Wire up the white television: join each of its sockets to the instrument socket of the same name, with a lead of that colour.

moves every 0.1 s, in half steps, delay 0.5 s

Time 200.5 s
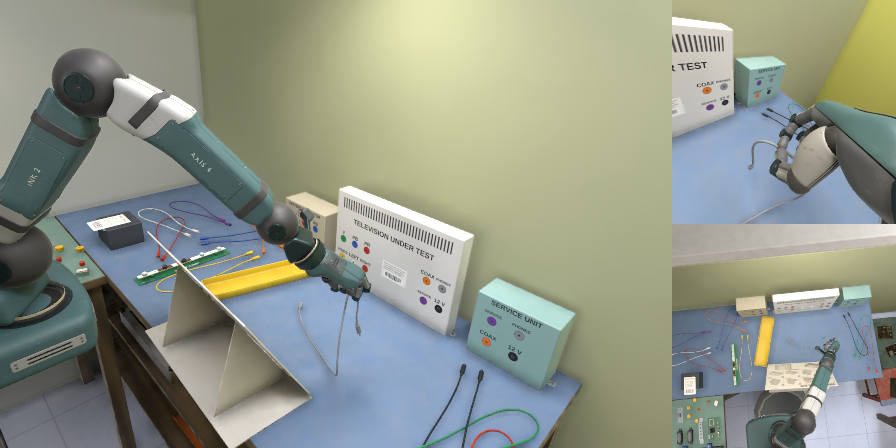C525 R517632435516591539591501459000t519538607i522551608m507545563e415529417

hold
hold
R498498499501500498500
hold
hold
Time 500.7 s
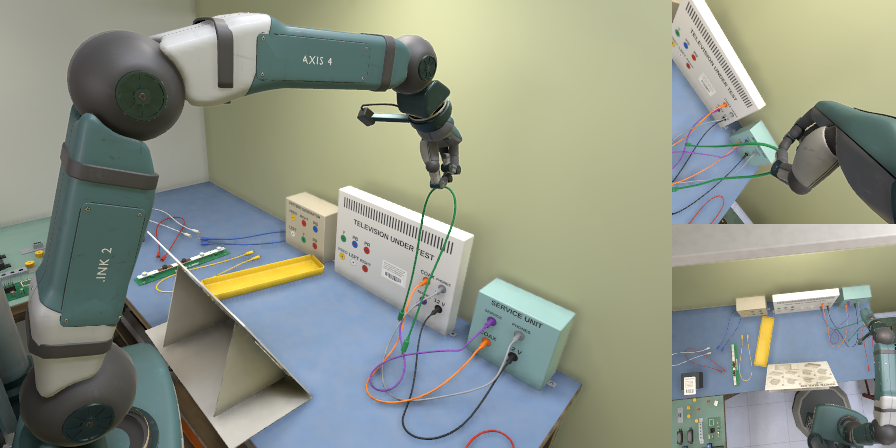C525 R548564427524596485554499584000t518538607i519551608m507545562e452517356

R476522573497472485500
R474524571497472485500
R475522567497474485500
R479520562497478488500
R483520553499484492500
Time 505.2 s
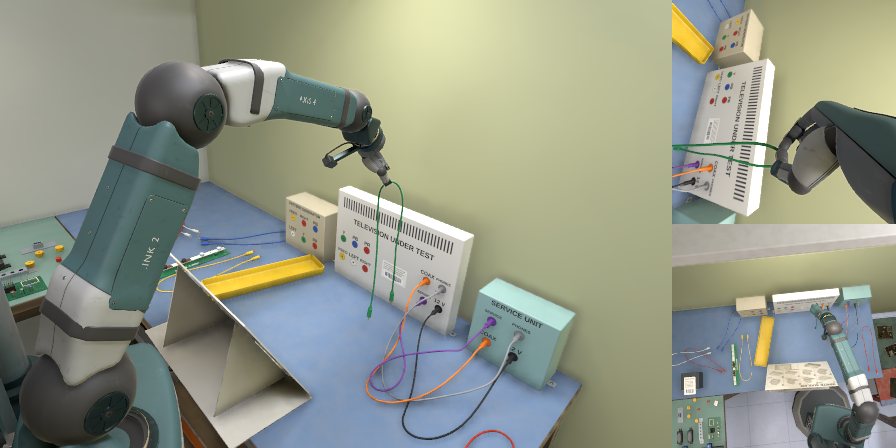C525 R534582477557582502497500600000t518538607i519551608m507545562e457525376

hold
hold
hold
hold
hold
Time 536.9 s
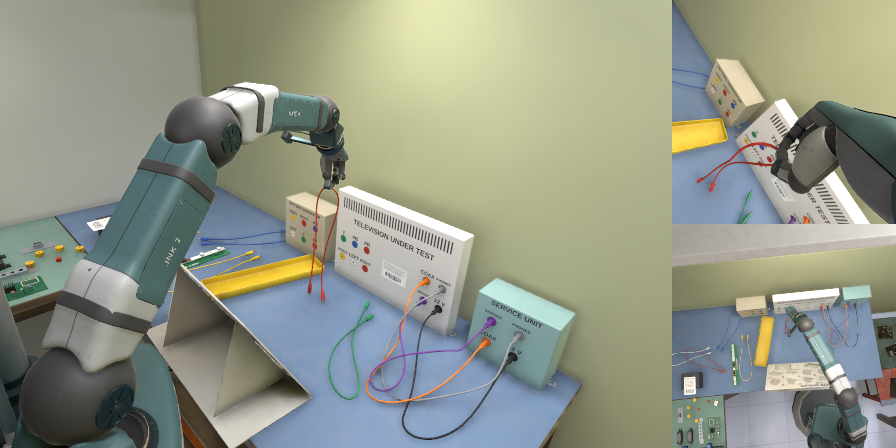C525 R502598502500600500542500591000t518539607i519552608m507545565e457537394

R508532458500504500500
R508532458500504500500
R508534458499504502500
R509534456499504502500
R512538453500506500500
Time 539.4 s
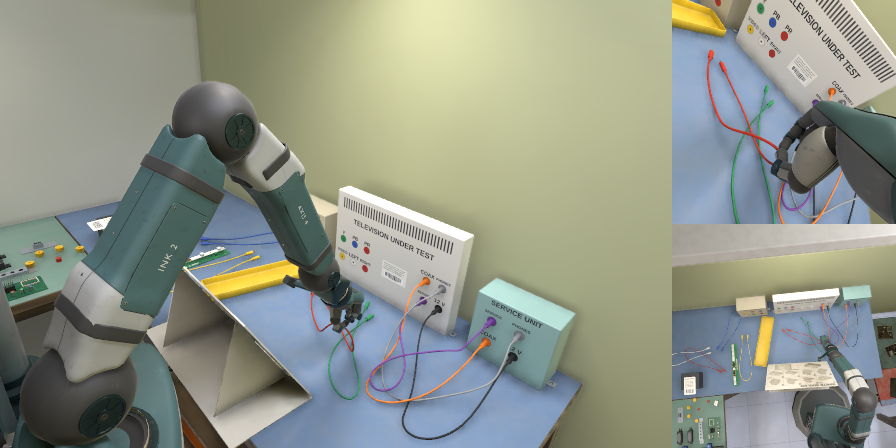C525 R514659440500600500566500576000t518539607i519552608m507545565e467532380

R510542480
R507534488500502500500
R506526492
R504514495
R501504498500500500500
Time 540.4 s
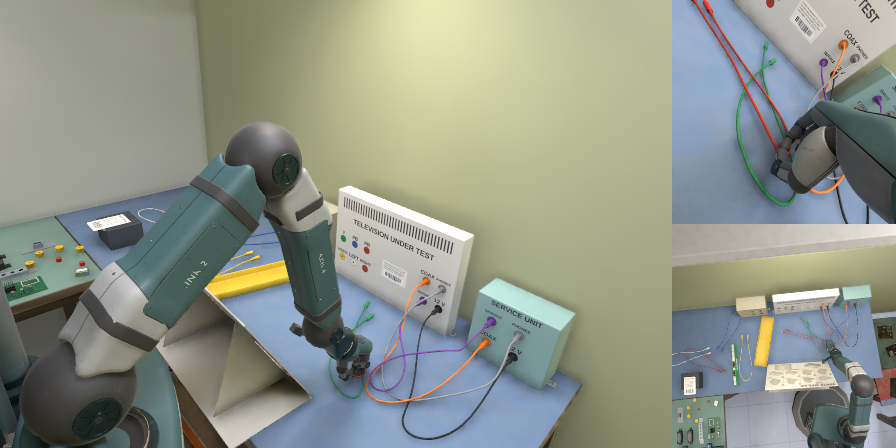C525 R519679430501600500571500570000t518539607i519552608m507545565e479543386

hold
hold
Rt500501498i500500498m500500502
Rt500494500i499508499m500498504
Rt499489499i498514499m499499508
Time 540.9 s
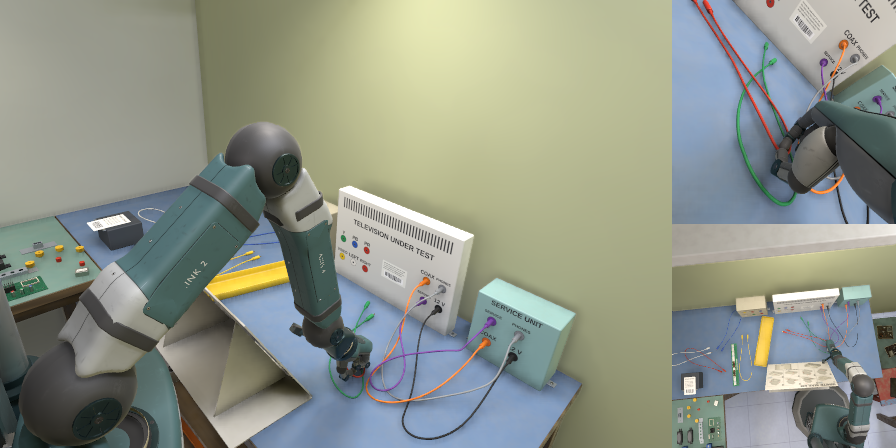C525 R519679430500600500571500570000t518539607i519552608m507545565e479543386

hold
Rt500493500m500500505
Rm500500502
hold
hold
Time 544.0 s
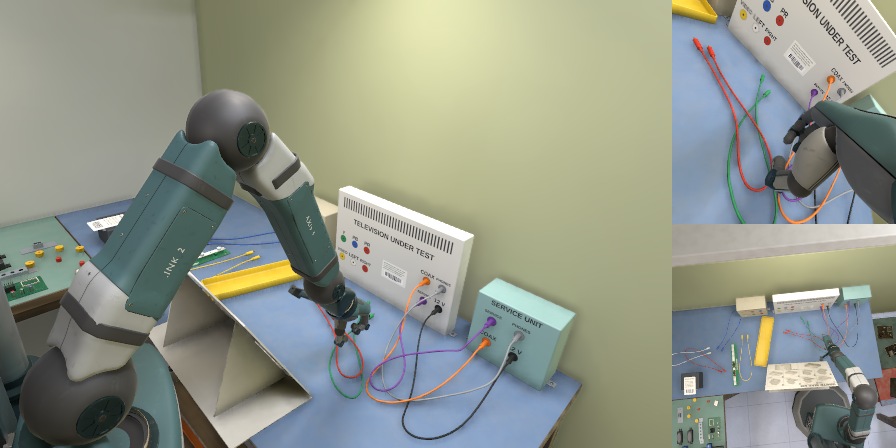C525 R517661439500600500567500574012t518528607i517566607m506543574e469533381

R492396497
R494396495
R495394496
R494396498
R494396498
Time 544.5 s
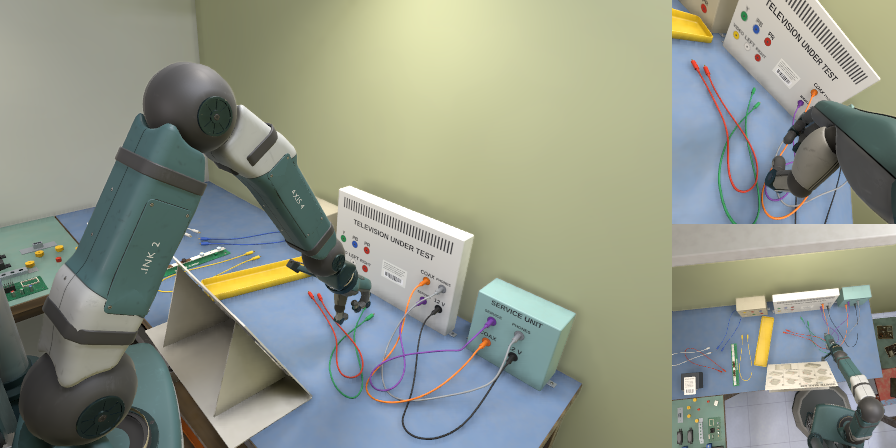C525 R515640438500600500567499574012t518528607i517566607m506543574e457522368

R494394498
R494398498499498502500
R494406498
R495422496
R498456499500500500500
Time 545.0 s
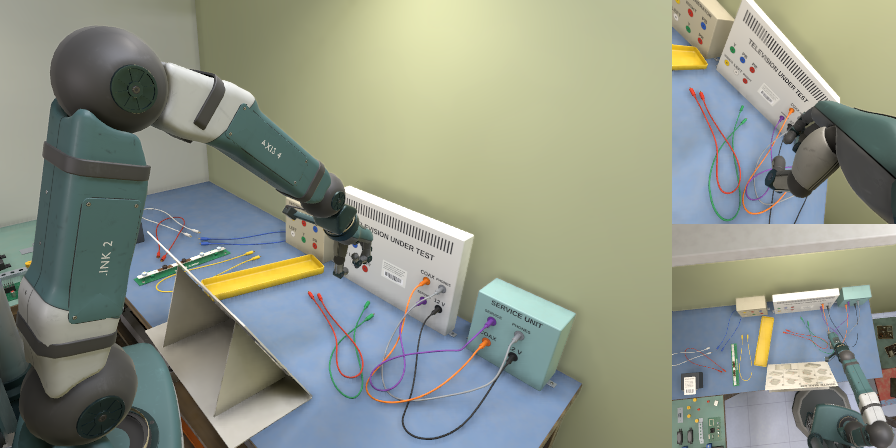C525 R514611437500600501567500574012t518528607i517566607m506543574e444516354

R500486500
hold
hold
hold
B495500494
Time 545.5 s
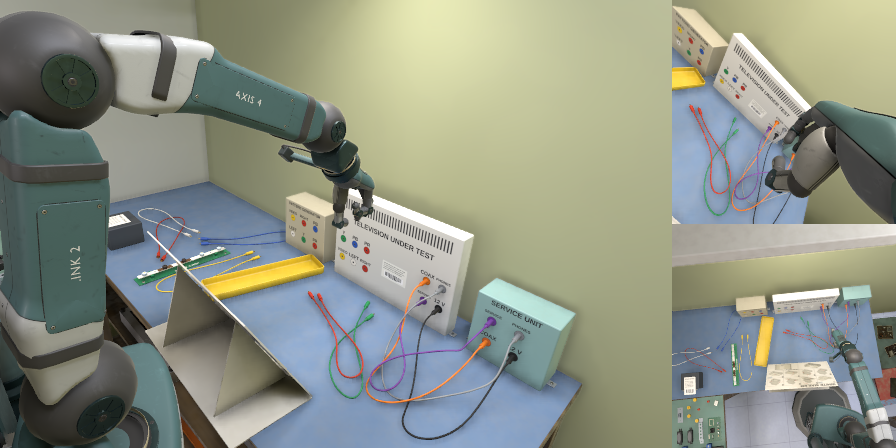C525 R512586436500600500566500575012t518528607i517566607m506543574e438514347

B486500482
B476501469
R498496496 B468501457
B460502448
B453503439
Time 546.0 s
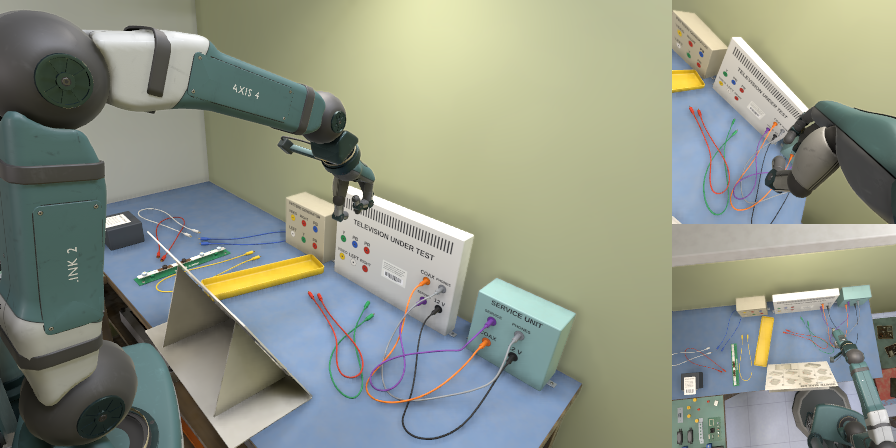C525 R512586436500600500567500574012t518528607i517566607m506543574e438514347

R497500498 B448503432
B444504428
B442504425
R501500498 B441504425
B442504427
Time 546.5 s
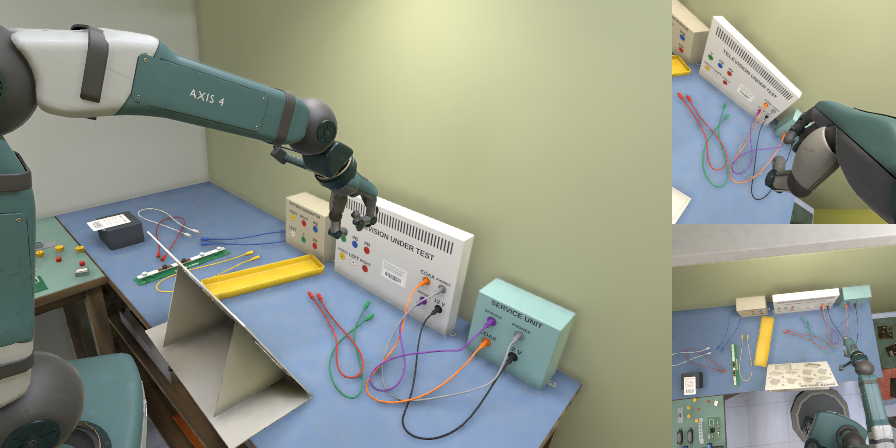C525 R511586412500600500579500562012t518528607i517566607m506543574e422514337

B444504429
R502500501 B449504435
B455503443
B462502453
B470502463
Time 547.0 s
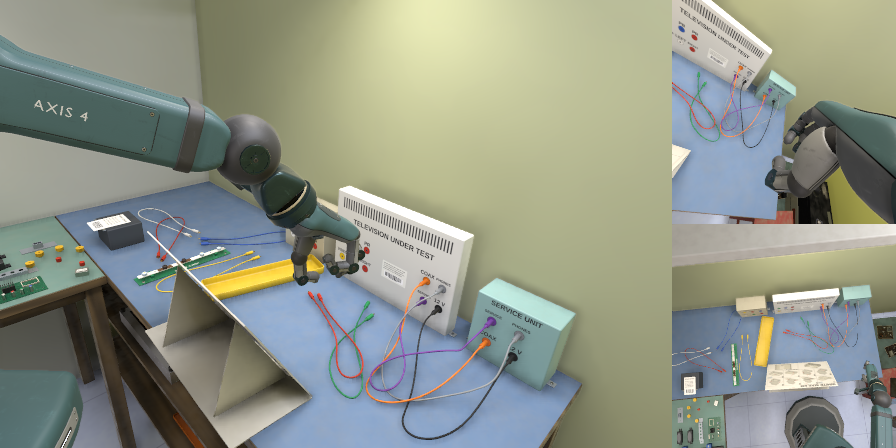C525 R498586374500600500593500537012t518528607i517566607m506543574e392514327

B479501473
R503502500 B489501487
R503502502
B500501503
B500501509
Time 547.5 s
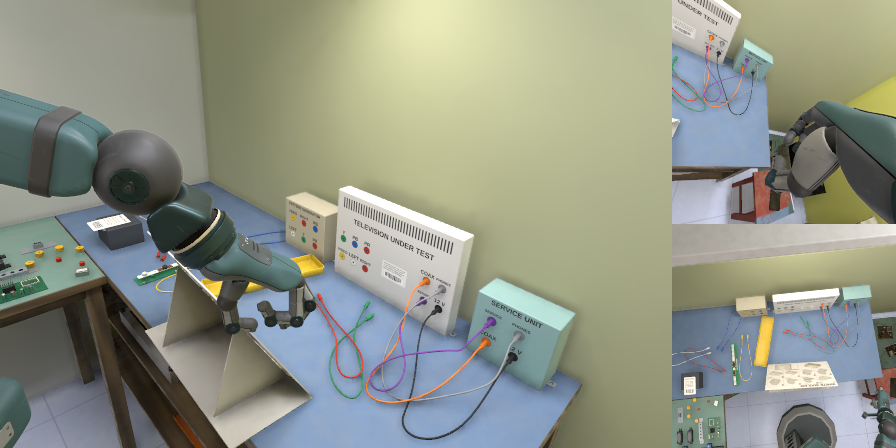C525 R482586349500600500599500517012t518528607i517566607m506543574e369514326

B500501515
B500501520
B500501525
R500500500 B500501530
B500501535
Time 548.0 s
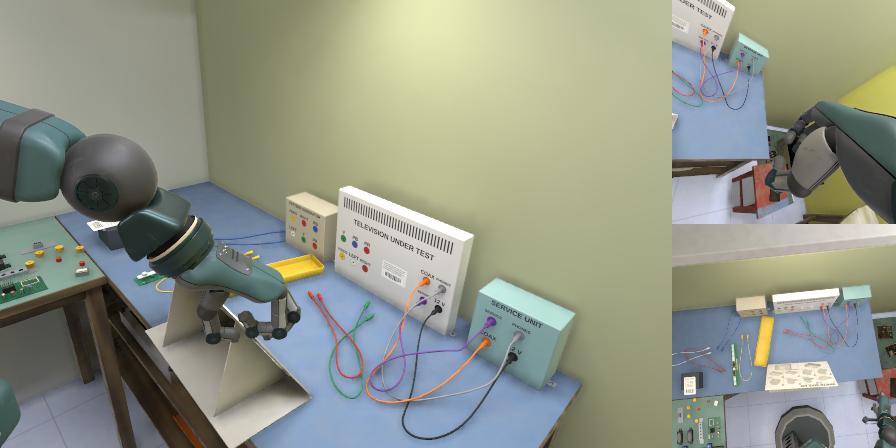C525 R480586349500600500599500516012t518528607i517566607m506543574e366514326

R499500502 B500501540
B500501546
B500501550
B500501554
B499501558
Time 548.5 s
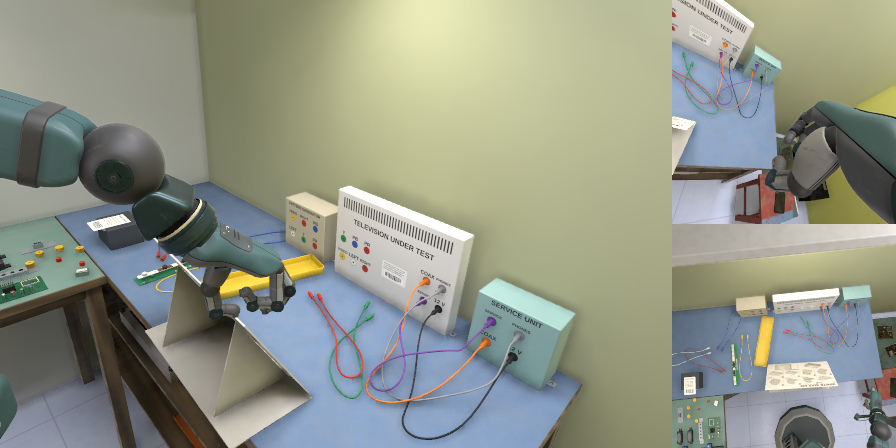C525 R477586363500600500597500526012t518528607i517566607m506543574e367514329

B499501562
R499498502 B500501565
B500501569
B499501571
B499501575
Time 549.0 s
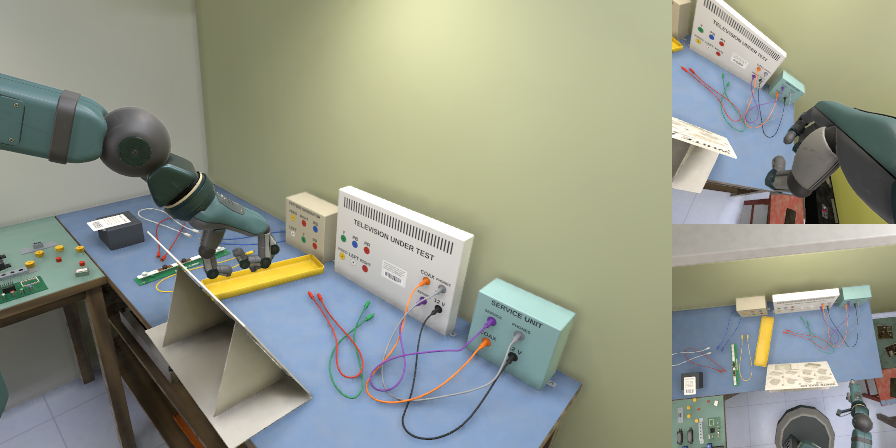C525 R468586388500600500590500545012t518528607i517566607m506543574e366514333

R497500500 B499501577
B500501579
B500501581
B499501582
B498501583
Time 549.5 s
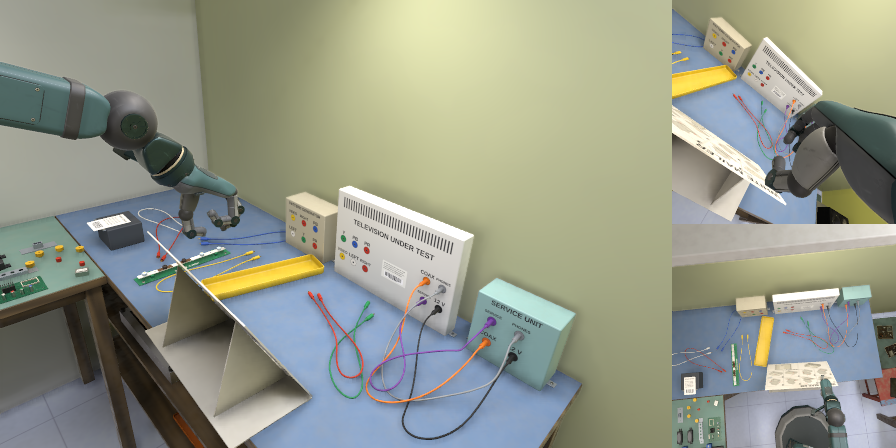C525 R447586419500600500575500567012t518528607i517566607m506543574e364514339

B499501586
B499501586
B499501586
B499501585
B499501585
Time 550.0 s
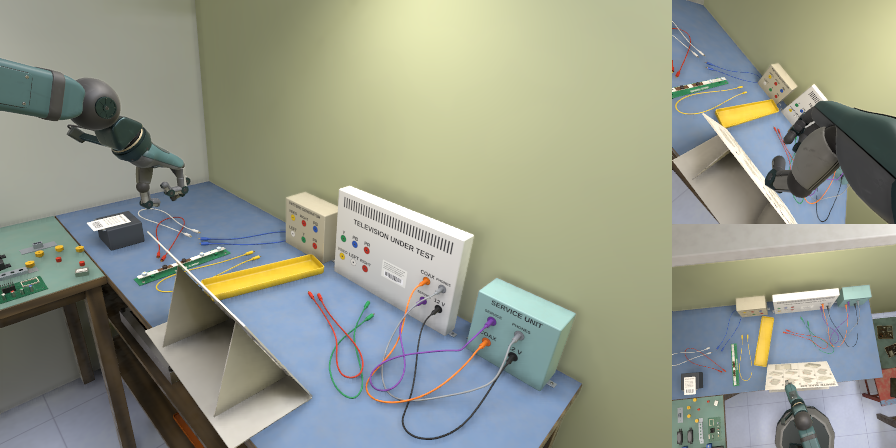C525 R415586447500600500551500586012t518528607i517566607m506543574e360514345

B499502584
B499502583
B499502582
B499502580
B499502578
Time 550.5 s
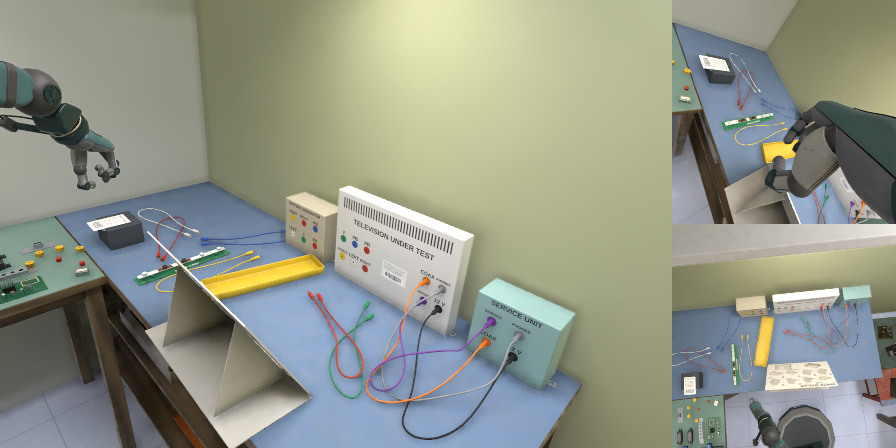C525 R373586464500600500520500598012t518528607i517566607m506543574e354514350

B499502575
B499502573
B499502570
B499502566
B499502562
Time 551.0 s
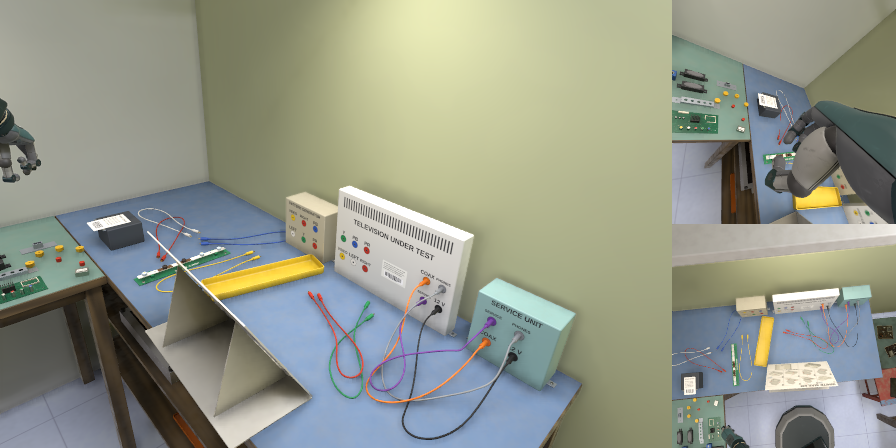C525 R331586466500600500489500599012t518528607i517566607m506543574e347514352

B499502559
B499502555
B500502551
R502500501 B500502546
B499502541
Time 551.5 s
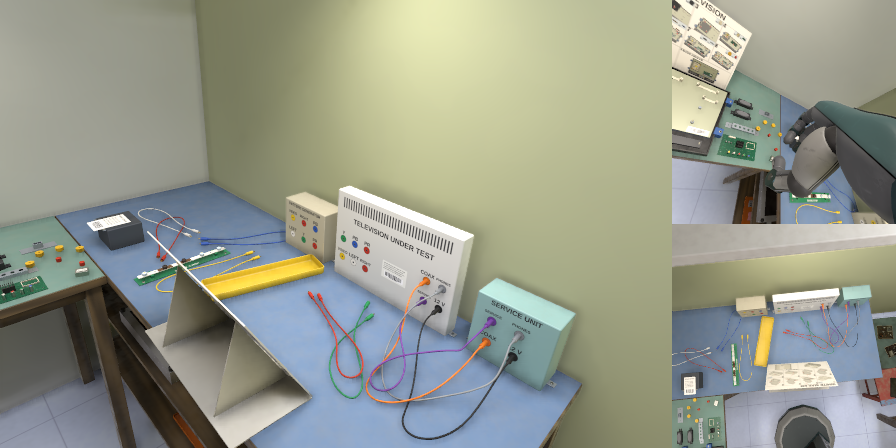C525 R295586458500600500464500593012t518528607i517566607m506543574e341514352

B499502536
B499502533
B499502527
B499502521
B499502516
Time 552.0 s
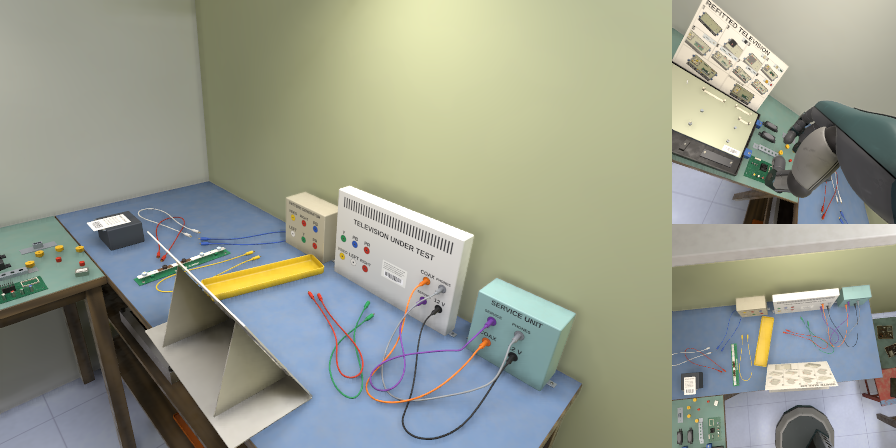C525 R272586447500600500447500585012t518528607i517566607m506543574e337514352

R502500501 B498502511
B498503506
B499503501
B502502492
B507502481
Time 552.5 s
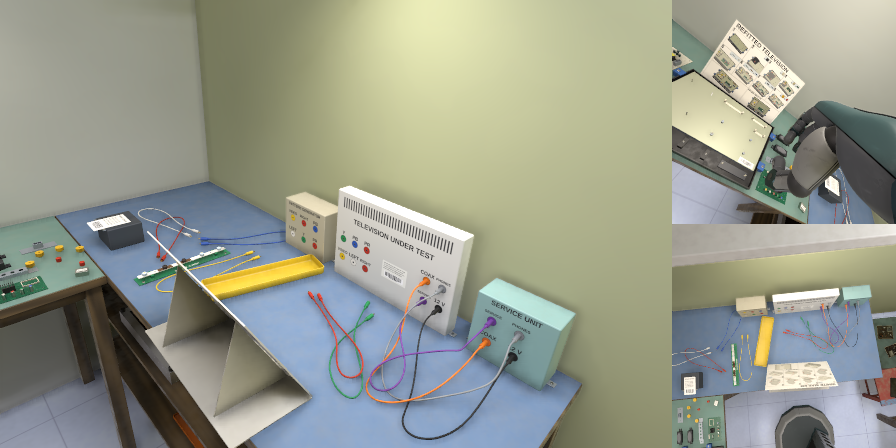C525 R261586440500600500439500579012t518528607i517566607m506543574e335514351

B512502469
R500500503 B515502457
R502500501 B519501445
R503500500 B523501436
B526500426
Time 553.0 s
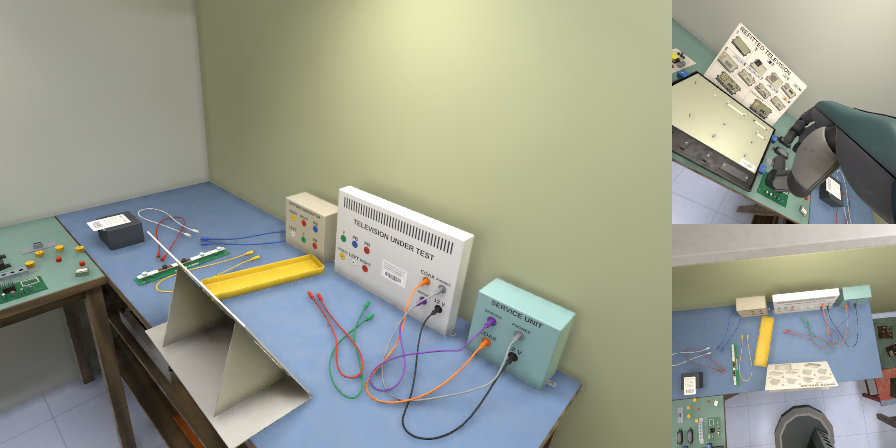C525 R261586441500600500439500579012t518528607i517566607m506543574e334514353

R500500503 B529499417
R502498501 B532498410
R503500502 B534497407
B536496404
B537496404
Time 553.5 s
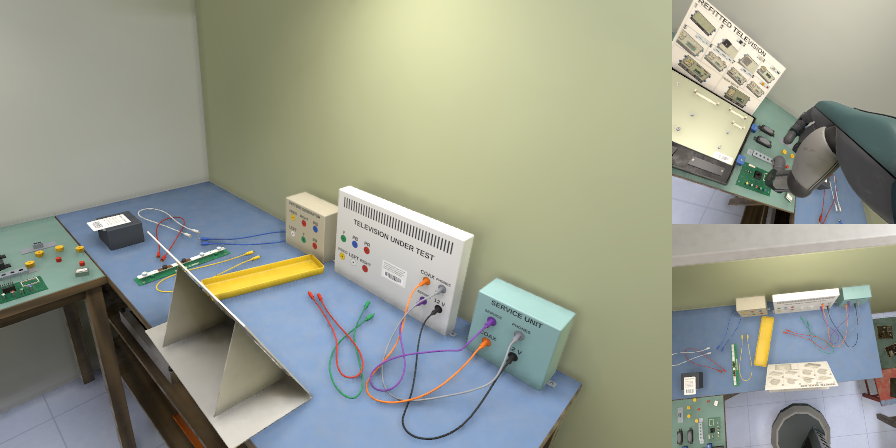C525 R277586464500600500452500588012t518528607i517566607m506543574e336514365

B538496406
B539495407
B539495408
B537495413
B535495419
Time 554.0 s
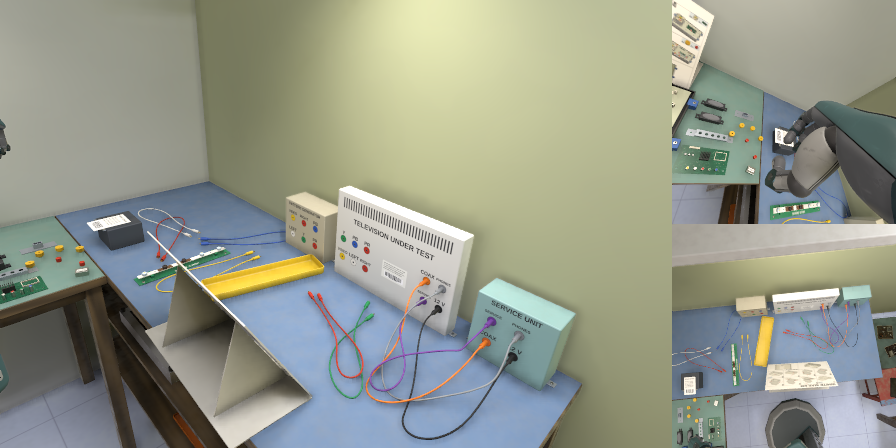C525 R318586496500600500480500598012t518528607i517566607m506543574e344514384

B534495425
B531496432
R500500500 B528496440
B525496448
B522497458
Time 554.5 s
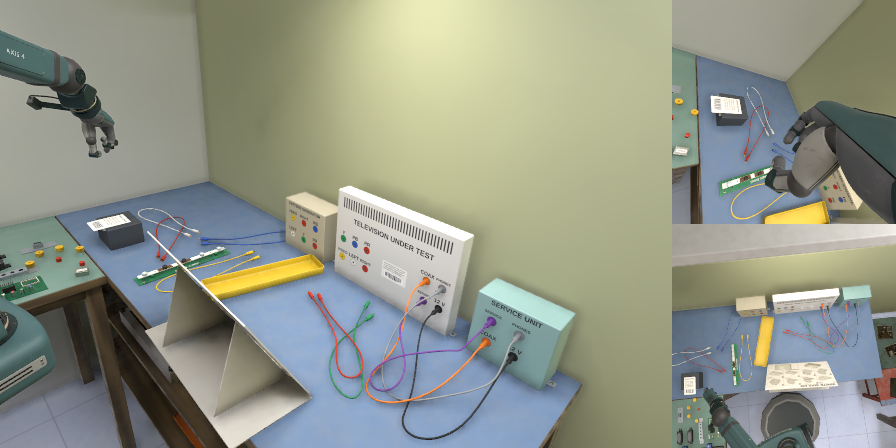C525 R368586516500600500512500599012t518528607i517566607m506543574e359514401

B518497467
R498500499 B513497475
B508498483
R496498499 B504498491
hold
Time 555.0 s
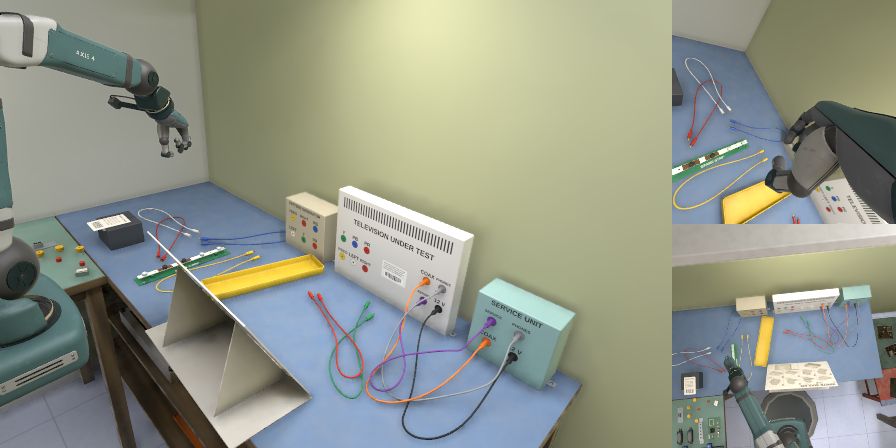C525 R408586520500600500534500594012t518528607i517566607m506543574e372514410

hold
R501500498
hold
hold
hold
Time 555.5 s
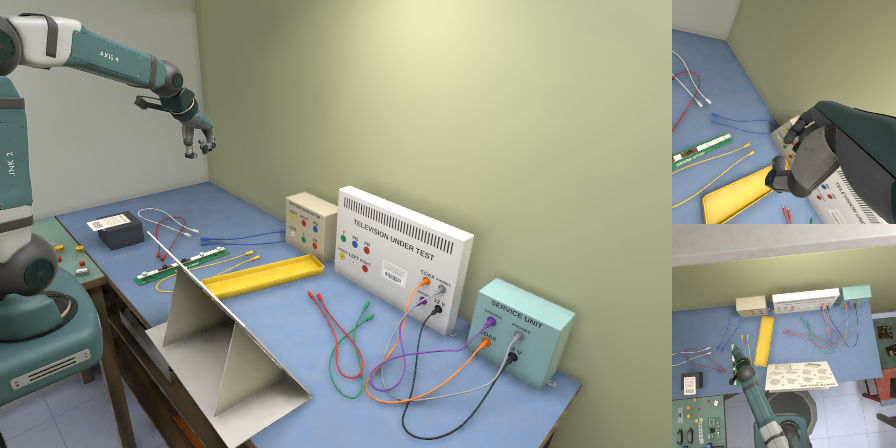C525 R417586520500600500539500592012t518528607i517566607m506543574e376514412

hold
R484526508506506505500t499497500i499503501 B500500500
R466552517513512510500
R453568524516514515500
R446576526519516518500i500501500
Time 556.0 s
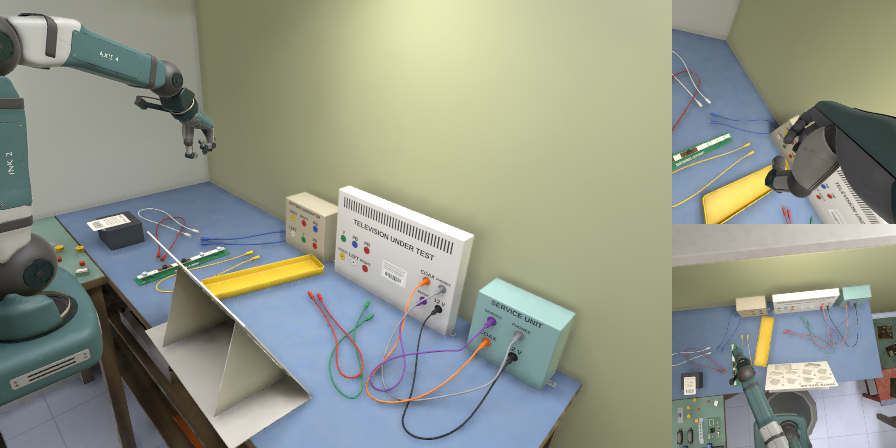C525 R417586520500600500539500592012t518528607i517566607m506543574e376514412

R445580525519516520500
R446580526519516520500
R445580528519514520500
R443580527520514523500
R443580527519514525500
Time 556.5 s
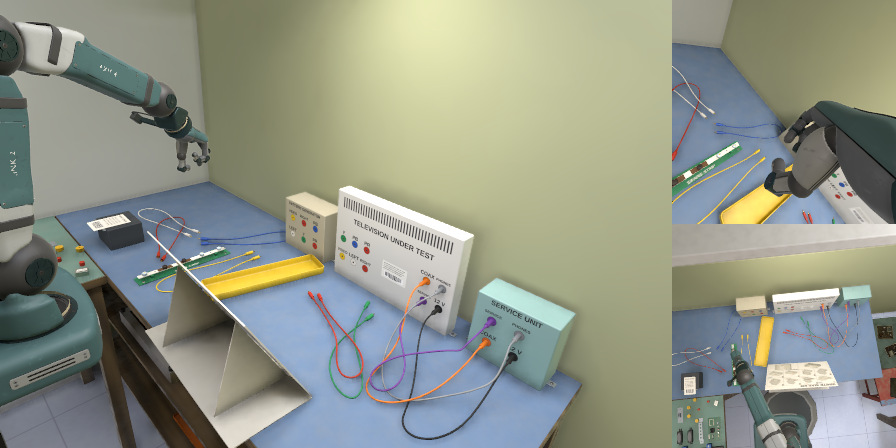C525 R408600525490599512548494587017t517525607i517569608m506543574e376515415

R443580527519512525500
R443580527517512526500
R445580528517512526500
R449582526516510525500
R454586522513508523500
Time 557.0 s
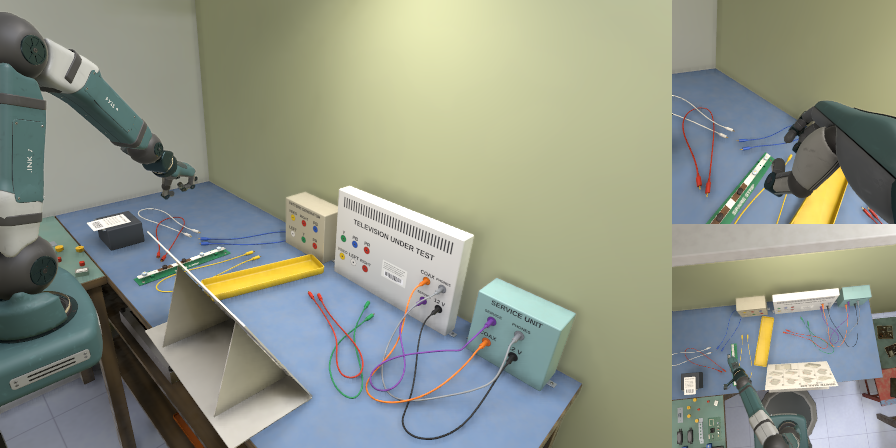C525 R393621533473591531562491578017t517525607i517569608m506543574e378518429

R465590516511506519500
R477596510507504513500
R484598508505502509500
R487598507504502508500
R488588506504502508500
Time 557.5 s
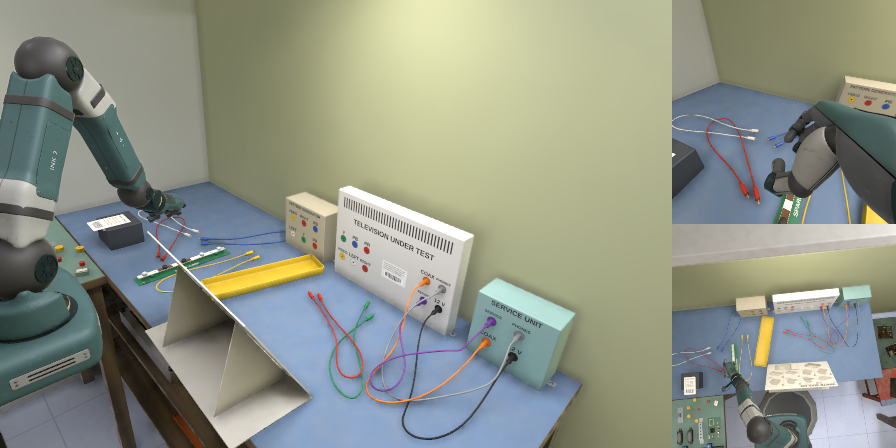C525 R378643541457577547571496571017t517525607i517569608m506543574e378529452

R492574504503502505500
R496542502
R500514500
hold
hold
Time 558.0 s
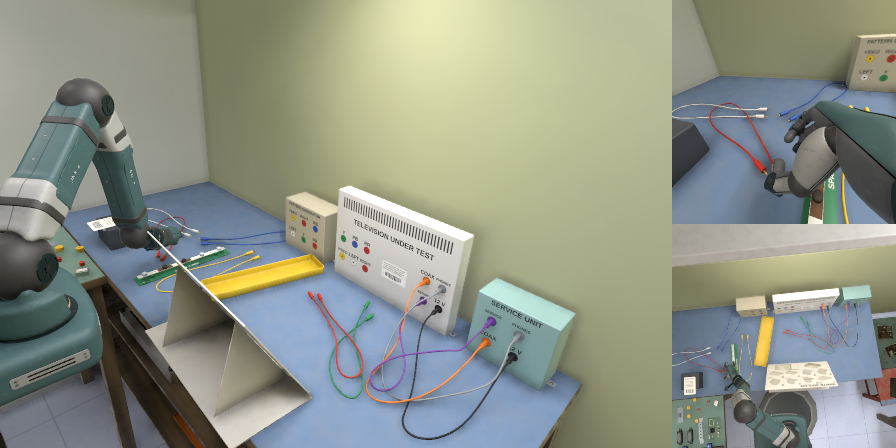C525 R373669543452570552573500568017t517525607i517569608m506543574e377549473

hold
hold
R488502516500498500500
R477504533500496500500
R472506545500494500500
R471508546500494500500
